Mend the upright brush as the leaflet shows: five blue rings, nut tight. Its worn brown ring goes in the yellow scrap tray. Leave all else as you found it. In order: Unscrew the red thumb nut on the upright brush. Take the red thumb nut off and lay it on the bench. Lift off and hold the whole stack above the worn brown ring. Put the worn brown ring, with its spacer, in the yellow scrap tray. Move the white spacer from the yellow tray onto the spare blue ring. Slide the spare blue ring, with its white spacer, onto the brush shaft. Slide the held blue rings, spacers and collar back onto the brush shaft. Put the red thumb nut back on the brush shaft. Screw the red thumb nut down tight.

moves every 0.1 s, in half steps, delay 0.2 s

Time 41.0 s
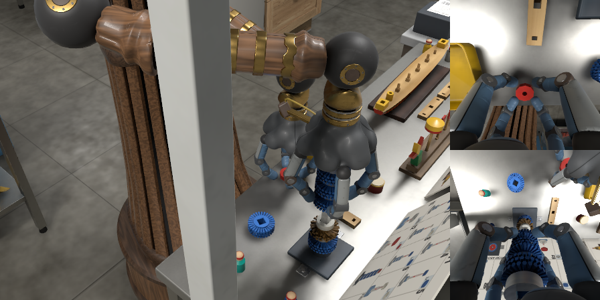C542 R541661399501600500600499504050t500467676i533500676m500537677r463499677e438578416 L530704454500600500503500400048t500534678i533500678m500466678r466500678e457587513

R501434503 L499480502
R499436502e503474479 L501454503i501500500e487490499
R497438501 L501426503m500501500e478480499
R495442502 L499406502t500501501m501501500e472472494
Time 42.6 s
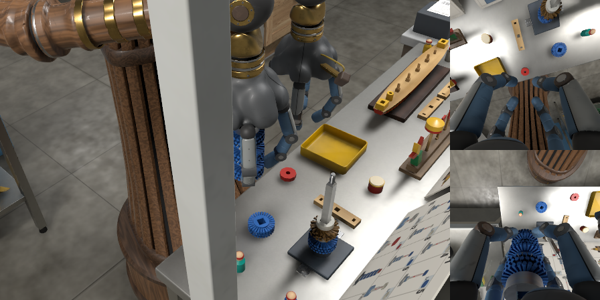C542 R500637394501600500600499505050t500467676i533500676m500537677r463499677e400577414 L533654449500600501471501404050t500535679i535500679m500465679r465500679e449579512

R416498491e431498522 L513474480500534500500e509490465
R415496490i463502477m497458474r542503474e430494524 L512474479500534500500e513496471
R415498490e432492525 L512474479500534500500
R416496491 L512474479498534499500
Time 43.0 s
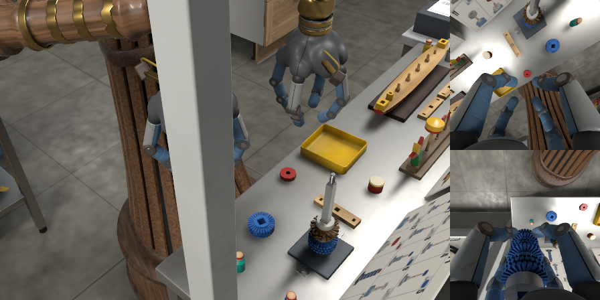C542 R481637391501600500600499505050t500467676i533500676m500537677r463499677e383578420 L535649444500600501446501416050t500535679i535500679m500465679r465500679e453581508

R416496493 L512474479497534501500e516498474
R418496492 L512474479499534502500e506482461
R431498493 L512474477500534500500e513490466
R451498496 L511476476500534500500e519502478
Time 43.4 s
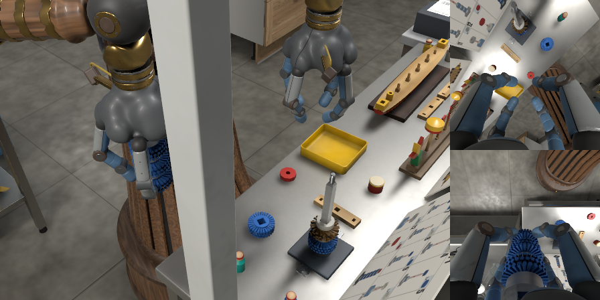C542 R461637389501600500600499505050t500467676i533500676m500537677r463500677e366576427 L537643438500600500425500433050t500535679i535500679m500465679r465500679e457582504

R477496498 L511482476500534500500e514494473
R495496502 L512486473498534499500e507482466
L511488470498534499500e514488469
L510492467500534500500
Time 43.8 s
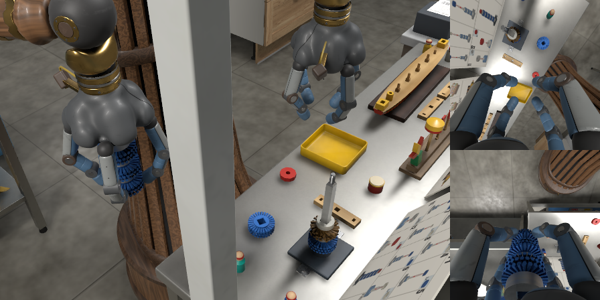C542 R452638387501600500600499505050t500467676i533500676m500537677r463500677e358574432 L539639432500600501410500456050t500535679i535500679m500465679r465500679e459581498

L510498467500534500500
L508500466497534501500
L509500465497534501500
L509500465500534500500
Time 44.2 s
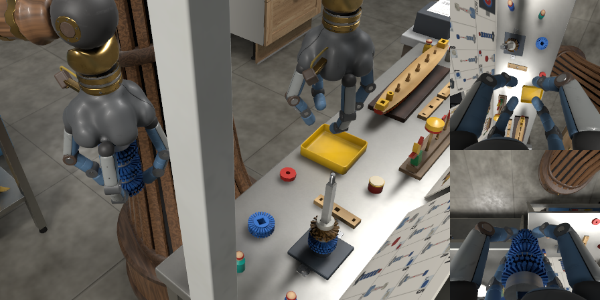C542 R452638387500600500600500505050t500467676i533500676m500537677r463500677e358574431 L542638424500600501402501481050t500535679i535500679m500465679r465500679e464580493

L507502464500536500500
L507502464497534501500
L509500465497534501500
L507500466497534501500
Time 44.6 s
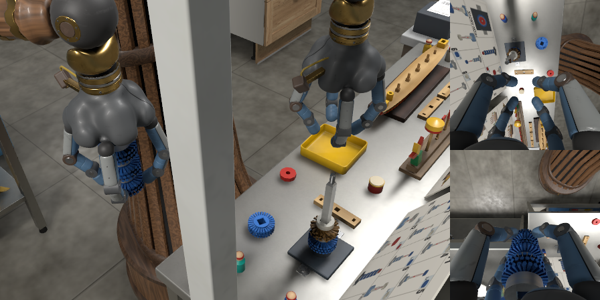C542 R452638387500600500600500505050t500467676i533500676m500537677r463500677e358574431 L543638415500600502400500508050t500535679i535500679m500465679r465500679e470582489

Rt500525487i463502478m498457474r543504474 L507500466497534501500
L507500466498534499500
L505500465498534499500
L505502465497534501500
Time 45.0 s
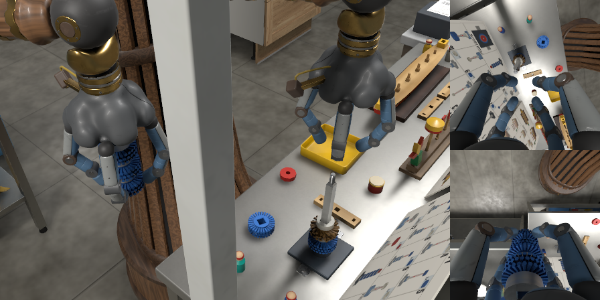C542 R452638387500600500600500505050t500467676i533500676m500537677r463500677e358574431 L545638407500600501406500534050t500535679i535500679m500465679r465500679e476583485

L506502468497534501500e521490477
L505500469498532499500
L502498475498526499500
L502500486498518499500
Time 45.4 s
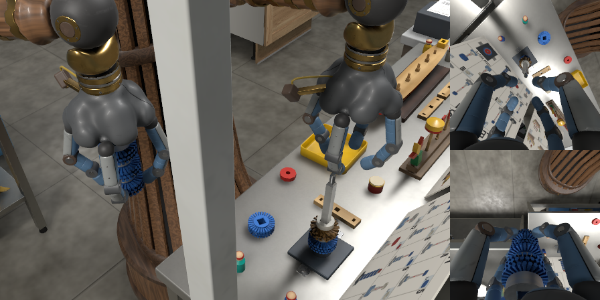C542 R452638387500600500600500505050t500467676i533500676m500537677r463500677e358574432 L545639398500600501418500558050t500535679i535500679m500465679r465500679e482582480

L501498494
L502498501499502502500
hold
hold
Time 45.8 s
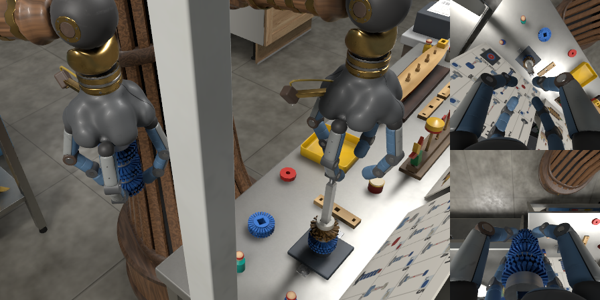C542 R452638387500600500600500505050t500467676i533500676m500537677r463500677e358574432 L546639395501600501425500567050t500535679i535500679m500465679r465500679e484582478

hold
hold
Ri464502478m497457473r543504473 L500498504
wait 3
Lt500518500i508500500m500509500r493500500
Lt500519501
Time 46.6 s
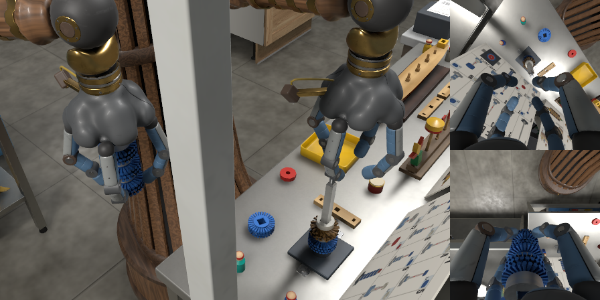C542 R452638387500600500600500505050t500467676i533500676m500537677r463500677e358574432 L546639395500600500426500567050t500535679i535500679m500465679r465500679e484581478

Lt500520501m500508500
Lt500522500
Lt500519499
Lt500512499
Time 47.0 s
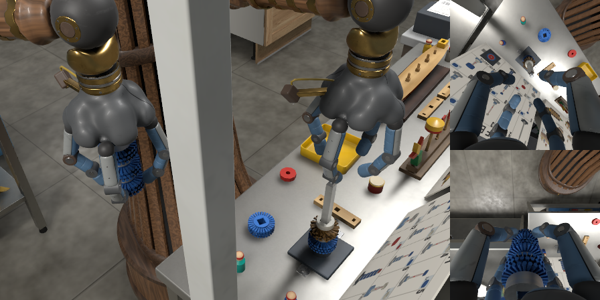C542 R452638387500600500600500505050t500467676i533500676m500537677r463500677e358574432 L546639395500600501426500567067t500560680i542500679m500474679r458500679e484581478

hold
hold
hold
L502514505
L502530505497500501500
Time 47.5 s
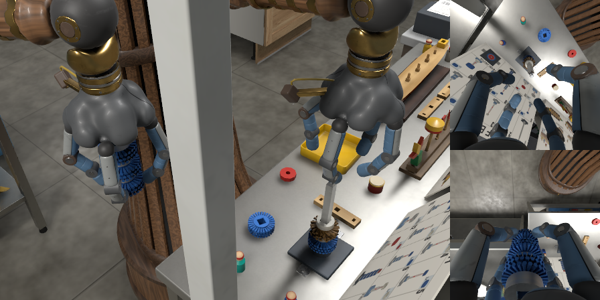C542 R452638387500600500600500505050t500467676i533500676m500537677r463500677e358574432 L546639395500600500426500567078t500572679i543500679m500475679r458500679e484581478

L502542505491500505500
L504548506486502511500
L506552507482502516500
L505556509478500521500e508520517
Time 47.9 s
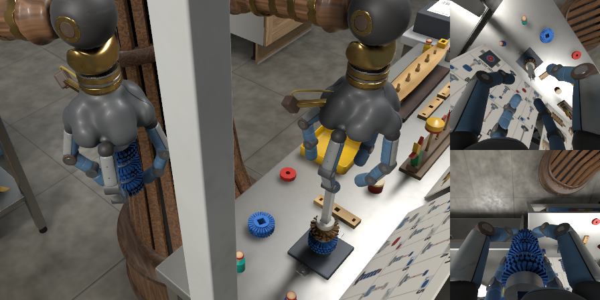C542 R452638387500600500600500505050t500467676i533500676m500537677r463500677e358574432 L546647395497600497426500567078t500572679i543500679m500475679r458500679e485584480

L505556509475500522500e508520517
Rt499524487i464503478m497456472 L506556507475500522500e514520517
L505558509475500522500e519520517
L505560509475500522500
